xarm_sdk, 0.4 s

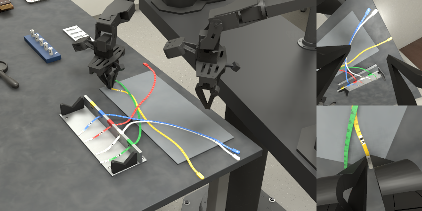R 478 -79 17, 1 -1 -100, 76 65 0, 6. L 344 295 179, 1 -1 -100, 62 79 0, 65. Camera 842 1137 859, -32 -74 -59, -92 39 1
right.set_servo_cartesian([478.3, -79.3, 17.2, 179.8, 0.6, 130.3])
right.set_gripper_position(82)
left.set_servo_cartesian([343.6, 294.6, 178.6, 179.8, 0.8, 141.9])
left.set_gripper_position(841)

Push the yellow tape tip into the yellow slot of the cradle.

right.set_servo_cartesian([479.5, -78.5, 17.3, 179.3, 0.3, 129.3])
right.set_gripper_position(209)
left.set_servo_cartesian([343.5, 294.8, 178.6, 179.8, 0.8, 141.9])
